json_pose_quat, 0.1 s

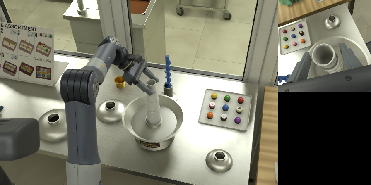R 329 -410 314, -53 -46 -71, -67 75 1, 59. Base. Camera -531 40 1298, 63 -29 -72, -48 -87 -7
{"arm": {"position": [0.329, -0.410, 0.314], "rotation": [0.357, 0.331, -0.864, 0.132], "gripper": 0.059}, "base": [0.000, 0.000, 0.000]}

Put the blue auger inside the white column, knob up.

{"arm": {"position": [0.349, -0.397, 0.336], "rotation": [0.357, 0.334, -0.862, 0.136]}}
